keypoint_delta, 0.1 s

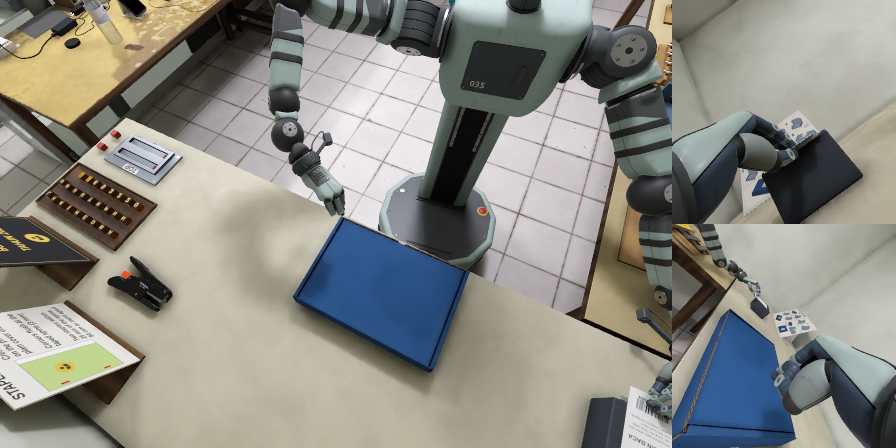R -31 649 388, 25 91 -33, 54 -41 -73, 0, tips 18 37 68, 15 39 104, 5 36 62, -8 34 56. L 533 731 12, -69 47 -56, 24 87 43, 0, tips 13 -37 104, 18 -48 106, 3 -51 106, -11 -52 102. Base. Camera 1606, -6 87 48, 100 6 0

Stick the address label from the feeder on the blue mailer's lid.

R500500499t500500500i499501500m500500500r500500500 L500494499498497499501505502t501490497i499508497m501506498r500501500
